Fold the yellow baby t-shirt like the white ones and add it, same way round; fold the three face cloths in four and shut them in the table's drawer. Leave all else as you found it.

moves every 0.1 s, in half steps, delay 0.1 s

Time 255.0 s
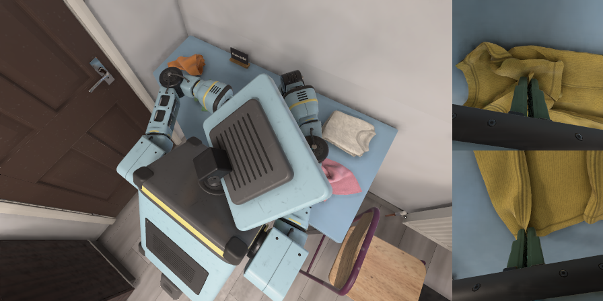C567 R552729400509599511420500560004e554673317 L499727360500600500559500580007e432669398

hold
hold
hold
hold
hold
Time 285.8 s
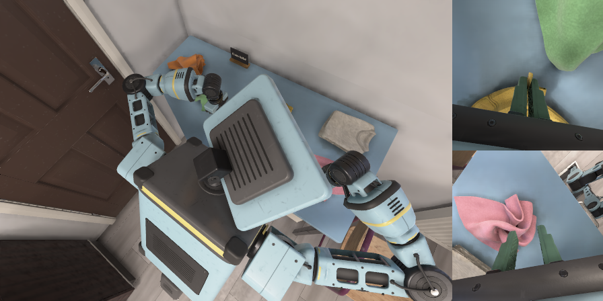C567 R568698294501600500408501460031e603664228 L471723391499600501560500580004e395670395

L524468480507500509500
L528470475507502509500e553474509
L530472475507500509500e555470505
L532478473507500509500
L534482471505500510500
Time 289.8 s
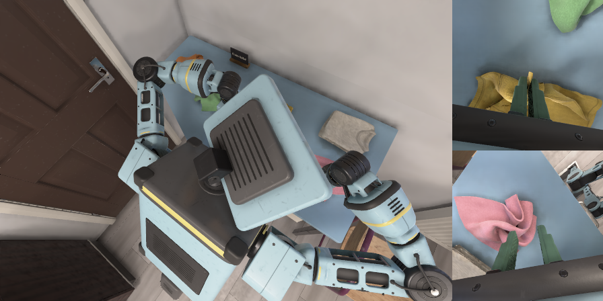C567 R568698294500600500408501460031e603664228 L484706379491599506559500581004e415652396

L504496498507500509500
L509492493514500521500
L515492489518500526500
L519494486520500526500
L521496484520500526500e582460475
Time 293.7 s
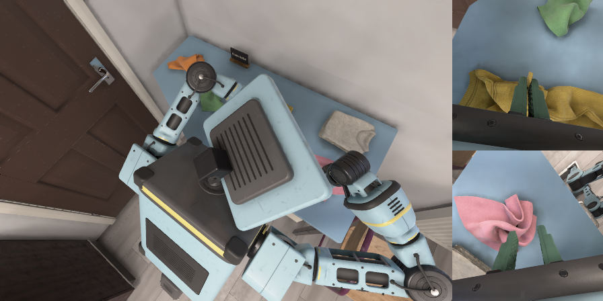C567 R568698294500600500408501460031e603664228 L496715368444572541559501580004e467640375

L475498516
hold
L500500500500500500500
hold
hold
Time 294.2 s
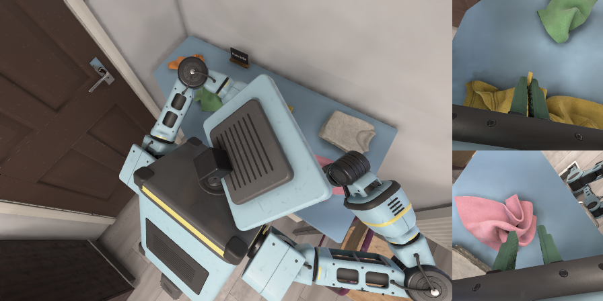C567 R568698294500600500408501460031e603664228 L492714371446574539559501580004e460638379

hold
L487500513491500489500
L472500527484500477500e419488537
L465500531479500472500e399490541
L466500527479500472500
L470500525480500474500
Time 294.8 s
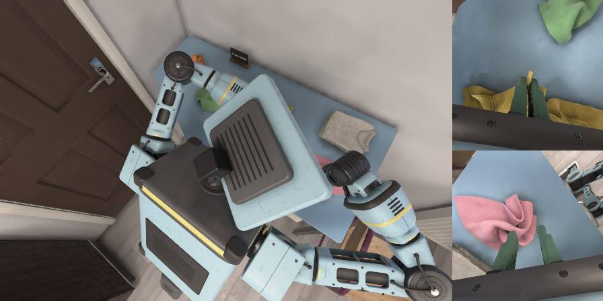C567 R568698294500600500408501460031e603664228 L487715375457584532559501580004e446637385

L470502527480500474500e395528533
L468506529482498476500e396542531
L466512529484498477500e402544523
L468518527484500477500
L470524527484500477500
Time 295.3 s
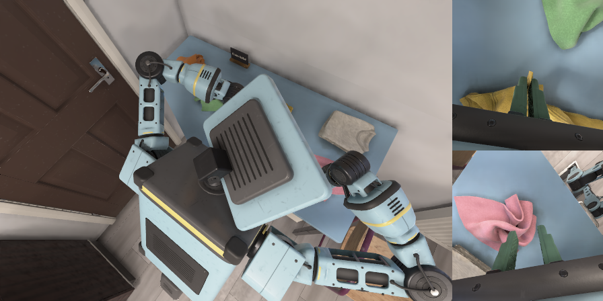C567 R568698294500600500408501460031e603664228 L479716383478596515559501581004e419644394

L472526525484500477500
L474528524484500479500
L474530522486500483500
L476534520489500485500
L479536518491500487500
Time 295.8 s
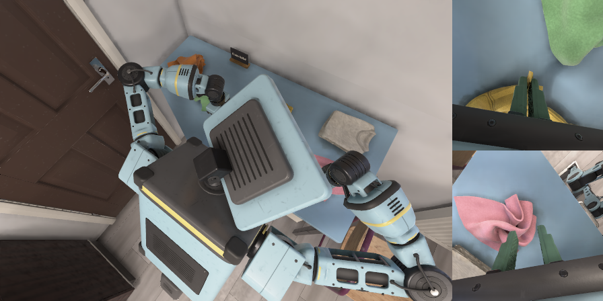C567 R568698294500600500408501460031e603664228 L471723389498600501559501581004e397656394

L481536516493500489500
L489524509495500492500
L496508504
hold
hold
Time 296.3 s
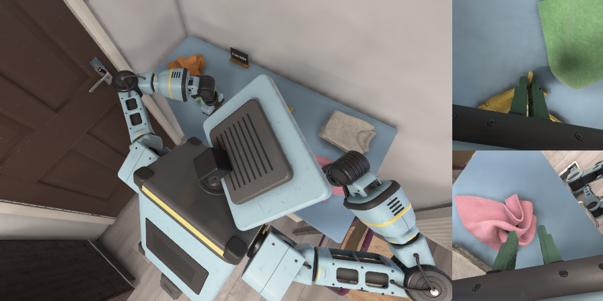C567 R568698294501600500408501460031e603664228 L467730392507600495559500580004e388662392

hold
L500500500500500500510
L500500500500500500507
hold
hold
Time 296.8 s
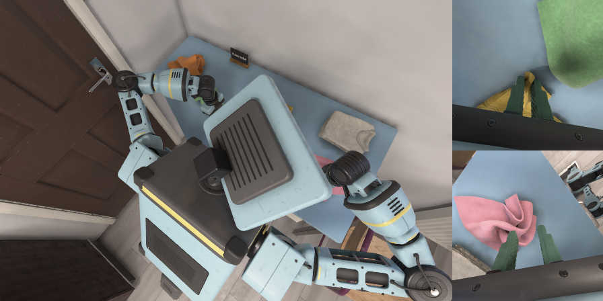C567 R568698294501600500408501460031e603664228 L467730392506600495559500580011e388662392

L498500500498500500512
hold
L500498500500500500500
hold
L500498500500500500512
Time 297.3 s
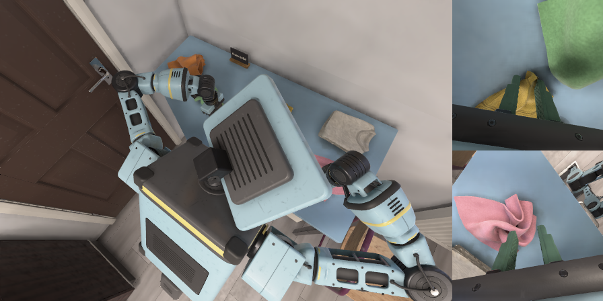C567 R568698294501600500408501460031e603664228 L467730392506600494559501580023e388662392

hold
L500496500500498500500
L500482500500488502500
L500466498500478502500e498480496
L500458496500474502500
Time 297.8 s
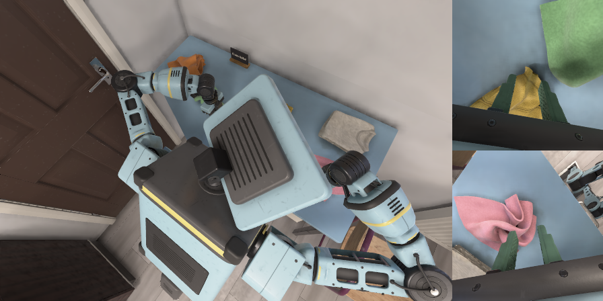C567 R568698294501600500408501460031e603664228 L467727392506600495554501584035e388661392

L500460498500472504500
L500476498498468504500
L502492500498464502500
L500500500500462502500
L500502500500460502500
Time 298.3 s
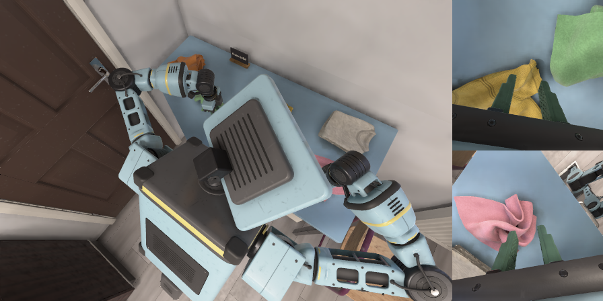C567 R568698294500600500408501460031e603664228 L467721392505600496527502596035e388657391

L502500500500462502500e504490500
L502500500500462502500
L500500500500462502500
L500502500500462502497
L500502500500462502497
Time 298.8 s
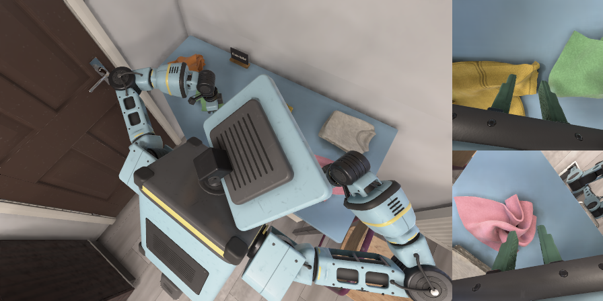C567 R568698294500600500408501460031e603664228 L467721392504600498491502600035e389656391

L502500500500462504500
L502500500500462504500
L500502500500462502500e504490500
L500502500500462502500
L500502500500462502500
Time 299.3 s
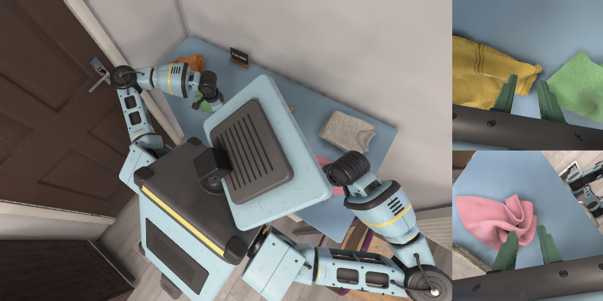C567 R568698294501600500408501460031e603664228 L468721392501600500456501590032e391655392

L502504502498462502500
L502504502498466502500
L500502500500478502500
hold
hold
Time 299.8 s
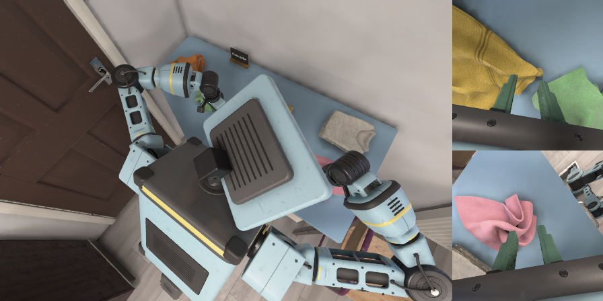C567 R568698294501600500408501460031e603664228 L468722392499600499433500574032e392655392

hold
L498512502500498498500
L494526505500496498497
L492534505500494500500
L492534505500494500500
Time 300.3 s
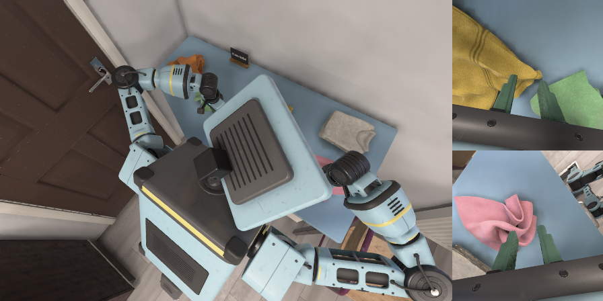C567 R568698294501600500408501460031e603664228 L467725392500600499432500573029e392656392

L492532505500494500500e498506500
L492530505500494500500
L496518504
hold
hold
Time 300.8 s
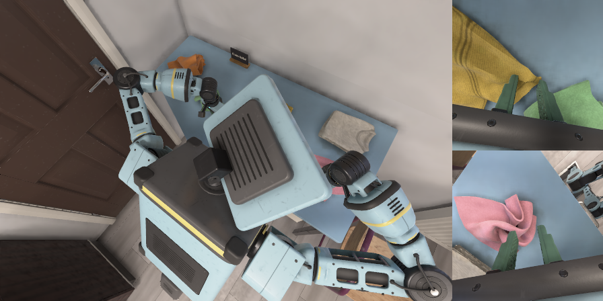C567 R568698294501600500408501460031e603664228 L466732393500600499428500570029e391658393

hold
L500502500
L500504500
L500506500
L500506500
L500506500
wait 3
L500506500500500502496
L502506498
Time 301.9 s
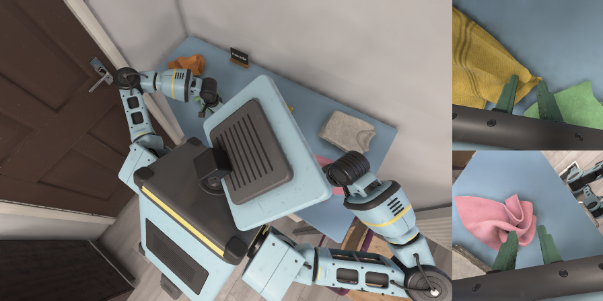C567 R568698294501600500408501460031e603664228 L466733393500600499429501570029e391659393

L504506496
L504506496500500500496
L504506496
L504504498500500500496
L504506496
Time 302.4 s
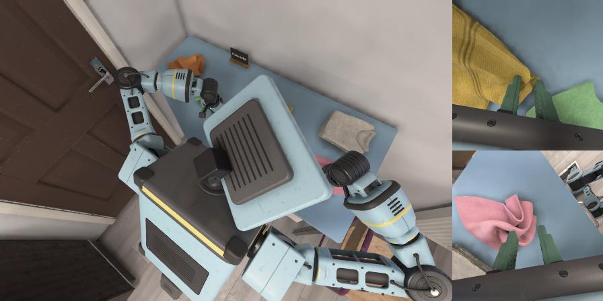C567 R568698294501600500408501460031e603664228 L466733393500600499428500570021e392659393

L504506496500500502496
L504506496
L504506498500500500496
L504504496
L504506496500500500497
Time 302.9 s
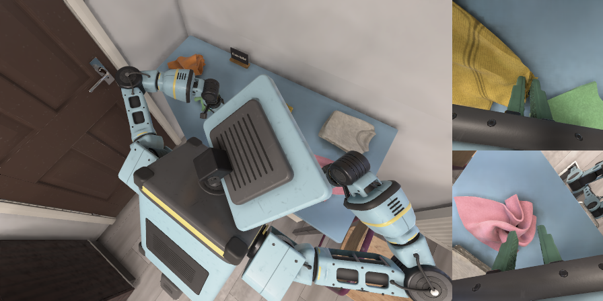C567 R568698294501600500408501460031e603664228 L468733392500600500428500570009e393658393

hold
L502506498500500502497
hold
L500506500
hold
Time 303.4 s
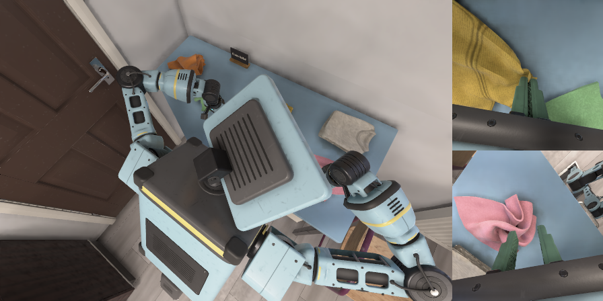C567 R568698294501600500408501460031e603664228 L468733391499600500428500570002e394658394

hold
L502484498502500502506
L502468496505500506500
L505460493507500507500
L507460491507498509500
L509460491509498511500
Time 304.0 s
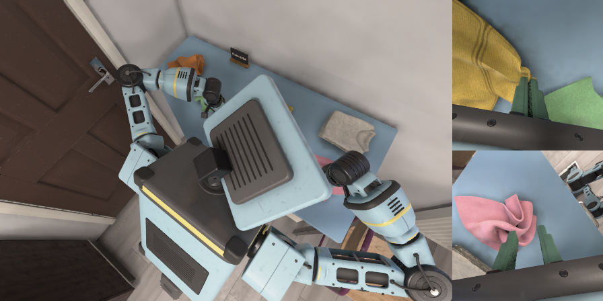C567 R568698294501600500408501460031e603664228 L469727391496600503428495570002e396655393

L511462491509498511500
L515462487507498511500e537486505
L517464484507496511500
L519468482507498511500
L522470482509498509500
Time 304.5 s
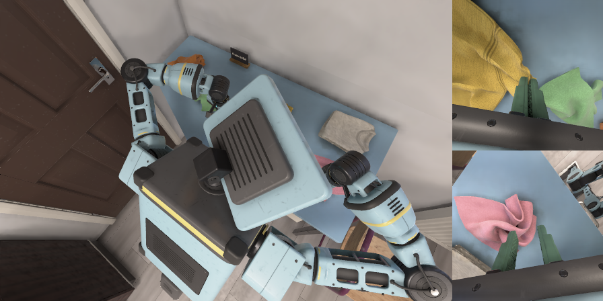C567 R568698294501600500408501460031e603664228 L472717388486598510428483567002e405650394

L524472480509498509500
L524474478509498511500
L526478476509498511500
L528480475507498509500
L530484475507498509500
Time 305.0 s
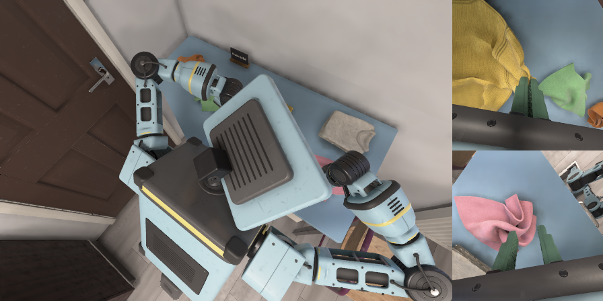C567 R568698294501600500408501460031e603664228 L478709382476595518429470564002e419643393

L532488473509498509500
L532492471509498511500e565478482
L532494471509498511500e564478478
L532498473509498509500
L532502473509498509500
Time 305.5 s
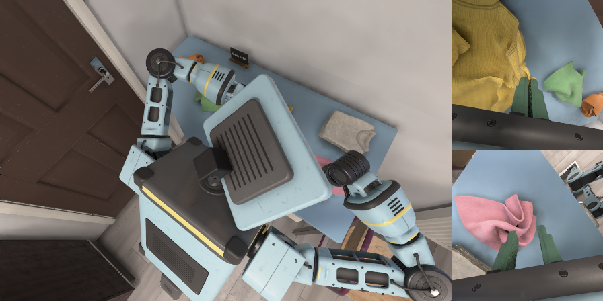C567 R568698294501600500408501460031e603664228 L487706375467591525431459560002e436637389

L532506471507498509500e564488472
L532510471509498509500e563486468
L532512473509498509500
L528514475509498509500
L517510484
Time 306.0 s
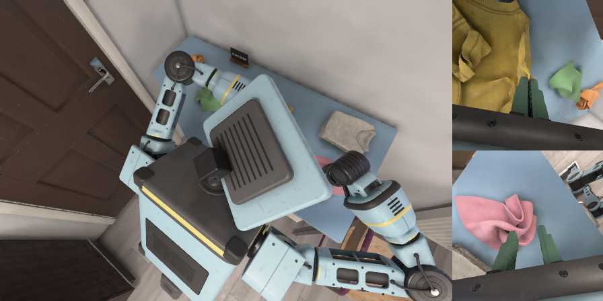C567 R568698294501600500408501460031e603664228 L495708367458585531435448555002e453635382

hold
hold
hold
hold
hold
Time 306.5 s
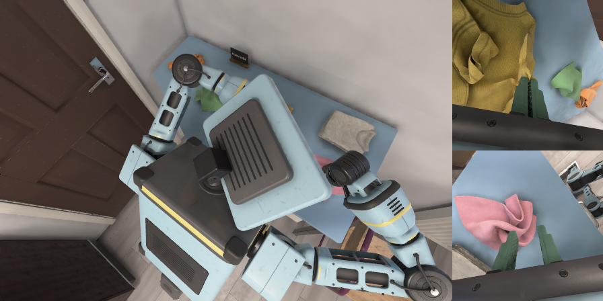C567 R568698294501600500408501460031e603664228 L498709365456584533435445553002e457636380

hold
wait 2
L502502498500500502500
L511510491505498506500
L522518482507498509500
L528524477509498509500
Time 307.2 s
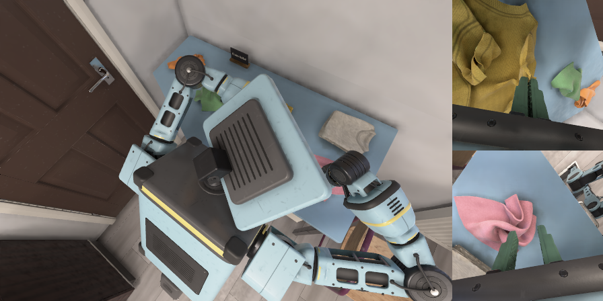C567 R567698294501600500408501460031e603664228 L499711364454582534437443552002e460637379

L524528478509498509500
L520532480507500505500
L521532482504500502500
L519534484502498500500
L515536487e525520486
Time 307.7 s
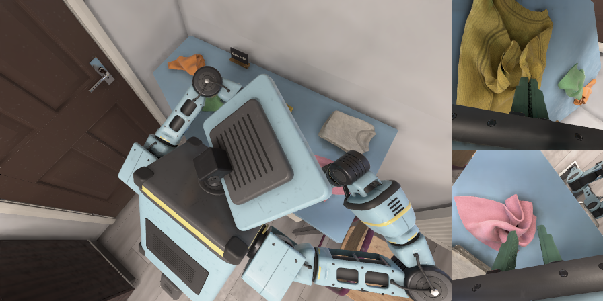C567 R568698294501600500408501460031e603664228 L505718359449577538440436547002e472643372

L511540491e521518488
L509536493502498498500e517520492
L506524495
L502508498
hold
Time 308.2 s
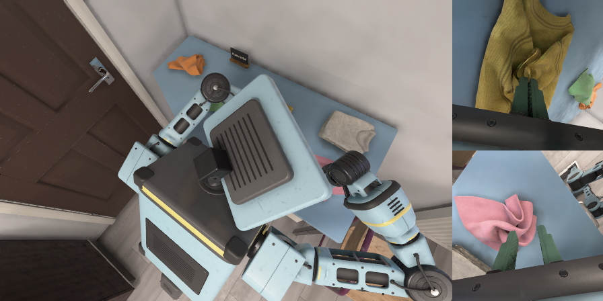C567 R568698294501600500408501460031e603664228 L508727357449577538438436546002e477648370

hold
L500500500
L500500500500500500510
L502500500498500496506
L502498498493500493508
L502498498491500491500
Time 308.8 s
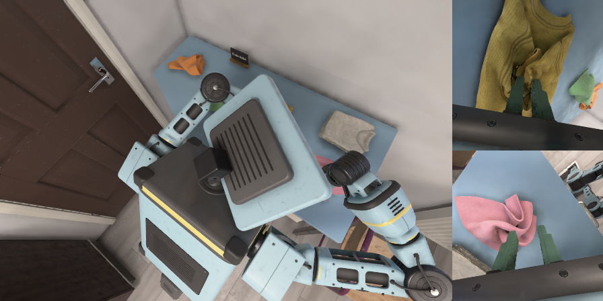C567 R568698294500600500408501460031e603664228 L508727356450578538438437546007e477648370

L504496498493500491509
L506496497493500491500
L506494495493500489500
L509494493489500487500
L515494489486500483500
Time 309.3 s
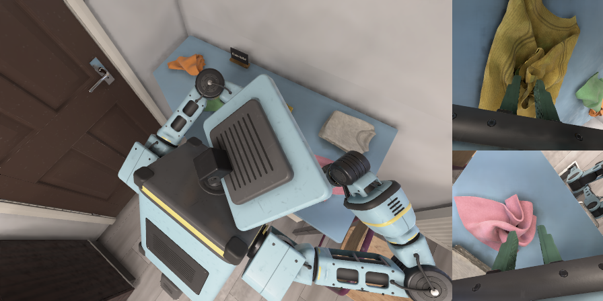C567 R568698294500600500408501460031e603664228 L509726356457585532432447550021e473647374

L515494489486500481500
L515488489486500481503
L513476493484506483500
L510464497482512483503e462482519
L508458501482512483500
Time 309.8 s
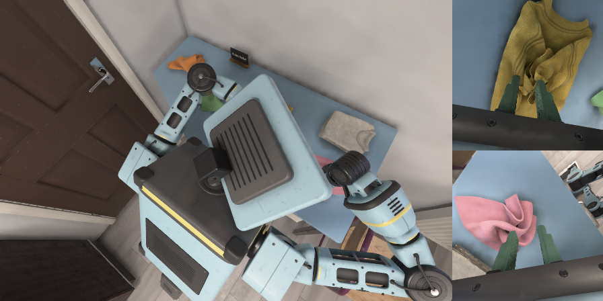C567 R568698294500600500408501460031e603664228 L513722353472594521426465558024e466645379

L508458501484514483500
R500500504502496502500 L508468505491522489500
R501500508504490502500 L509478509495532492500
R501502512506488499500 L509486513497536494500
R502502518506488499500 L509486515499536494500
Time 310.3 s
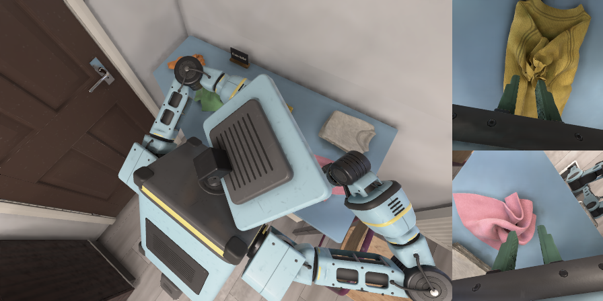C567 R568698295500600502410501457031e603664228 L515713354487598513435481574025e457642383

R502502524506488501500 L510486517499534494500
R503502530506488501500 L510488521499534494503
R503504534506488499500 L510488523499536494500e479500510
R504504540506488499500 L510488525499536494500e479496508
R504504544506488501500 L510490527499534494500e477504512
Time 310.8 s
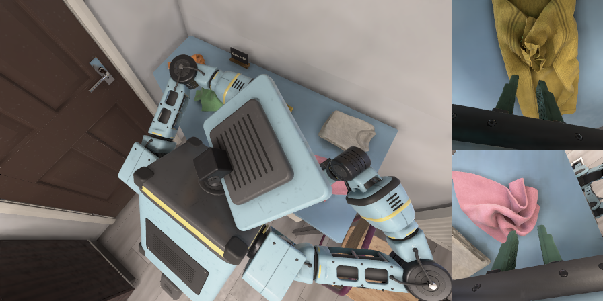C567 R568699302499600507415503447031e603665232 L518709359498599515462486592028e452643386

R504504548508488501500 L513490529499534494500
R505506552508488499500 L513492533499536494500
R505506556506488499500 L513492535499536492500
R505506560506488499500 L511492537499534492500
R505506562506488499500 L511492539499534494500
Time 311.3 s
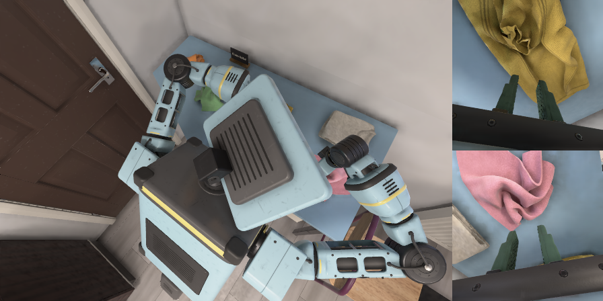C567 R569700315497599513422506438031e604666241 L521707367508599513494488599028e446646390

R506506564506488499500 L514494541499536494500
R506508568508488501500e494498547 L514494543499536494500
R506508572508488501500 L514496545499534494500
R507506574508488499500 L514496547499534492500
R507508576506488499500 L514498549499536492500e487514507
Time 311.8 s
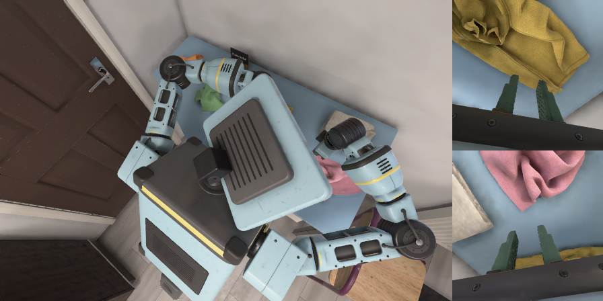C567 R571702333495598518430509430031e603667254 L525705378517598507525489596028e441651393

R507508578506488499500 L515496553499536494500
R507508578506488499500 L515496555499536494500
R507506574508488499500 L515498551499532494500
R502504548 L509500533502520496500
R501502516
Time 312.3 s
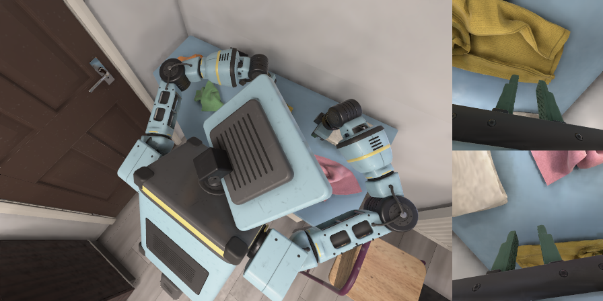C567 R573704353492597523438513422031e599669269 L529704392524597499554487583028e439656395

hold
L500500498500500500500
hold
hold
hold
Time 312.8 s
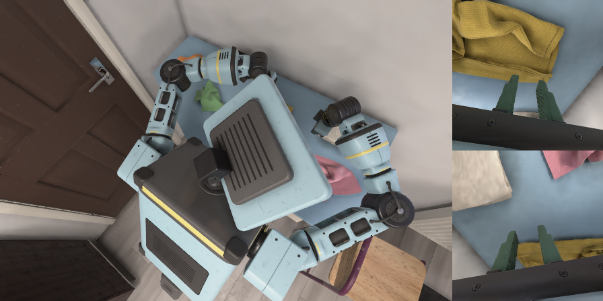C567 R573704355492597524439514422031e598669270 L529705394525597498557487581028e439656395

B498505500
B493513500
B489521501
B486526501
B484529501
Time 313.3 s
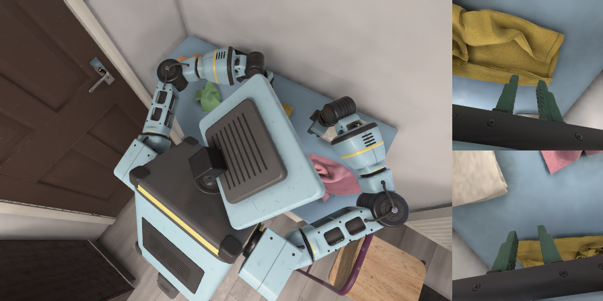C567 R568704356492597524439514422031e593669271 L524705395525597498557487581028e433656396

B484529501
B487526501
B490520501
B494511501
hold
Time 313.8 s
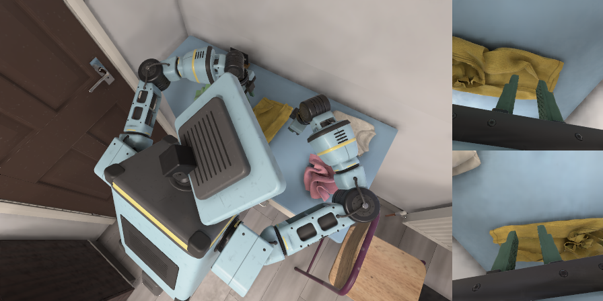C567 R551704359492597524439514422031e577669274 L507704397525597499556487582028e417656398

hold
hold
hold
hold
hold
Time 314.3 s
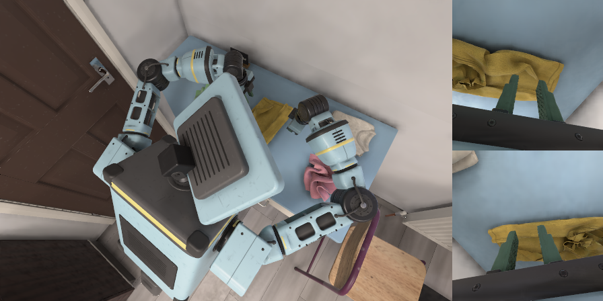C567 R550704359492597524439514422031e576669275 L507705397525597499556487582028e416656398

hold
R504514526 L515514509
R506528550 L528528520
R507538562 L534538523
R507536562 L534536525
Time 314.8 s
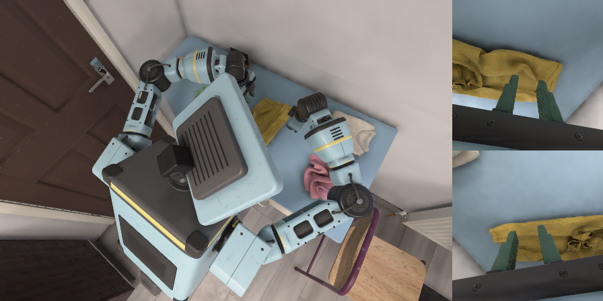C567 R551707364492597523439514422031e574670279 L509707399525597498556487582028e419658398

R507534560 L534534521
R507534560 L534532521
R507534560 L534534523
R507534560 L534534523502500500500
R507534560 L534534521
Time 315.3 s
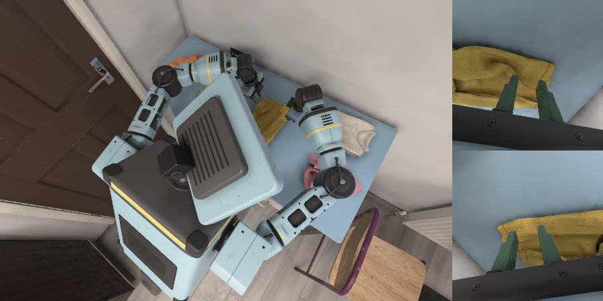C567 R553717381492597523439513422031e567675292 L518717405525597498556487582028e429664395

R507534560 L534532521
R507534560 L532534521
R507530556 L530530521
R505518536 L519520514
hold
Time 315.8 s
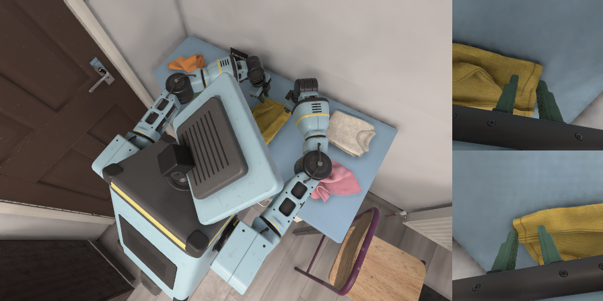C567 R555726396491597523439513422031e553677307 L527726411525597499556487581028e440671390

hold
hold
R500506502496500500500 L500506500498502504500
R498512502492500503500 L502512500495502507500
R496514504490498503500 L502514500495502508500
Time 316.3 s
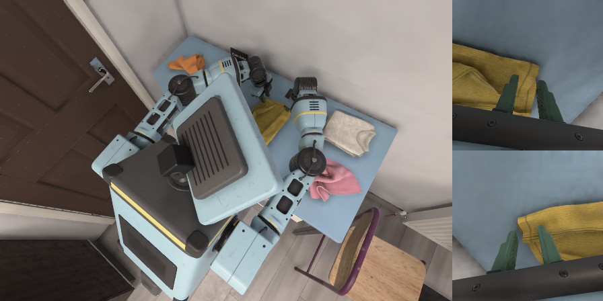C567 R555727398492597522439513422031e550677309 L528727412524597499557487581028e442671389

R498514502490498503500 L500514500495502508500
R498512502490498503500 L500512498495502508500
R498510502492500503500 L500512500495500507500
R496506500 L502508500496500504500
R500502500498500500500
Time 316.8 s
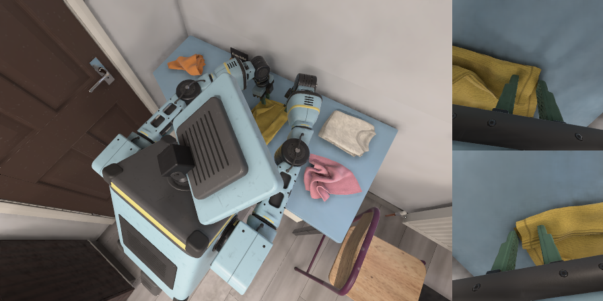C567 R554731399488598514440504420031e538676318 L528730412517598493559496581028e449674384

hold
R498498500500500500497
R500500500500500500496
hold
R498500502500500500503
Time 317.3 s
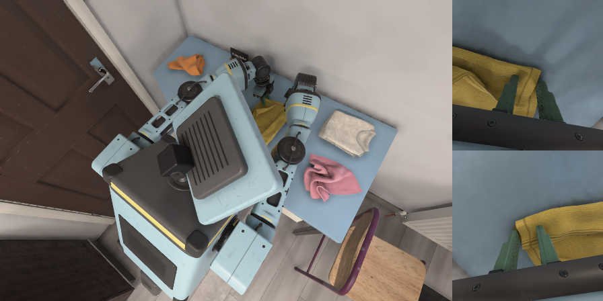C567 R554731399488598513440503420027e535676319 L528731412516598492559497581028e450674383

hold
hold
hold
hold
R500502500 L500502500
R500506500 L500506500
